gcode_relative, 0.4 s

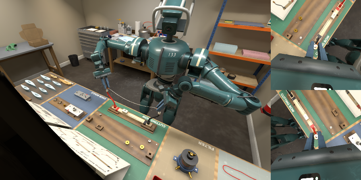R 357 -291 220, 19 44 -88, 92 -38 1, 14. L 358 105 221, 18 -44 -88, -92 -39 0, 14. Base. Camera 857 238 740, -68 -40 -62, -52 86 1

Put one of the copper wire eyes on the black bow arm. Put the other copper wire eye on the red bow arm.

T1 G91 G1 X-3.1 Y-4.0 Z-6.0 A0.0 B0.0 C0.0 S0.0
T2 G91 G1 X-3.1 Y3.7 Z-5.9 A0.0 B0.0 C0.0 S0.0
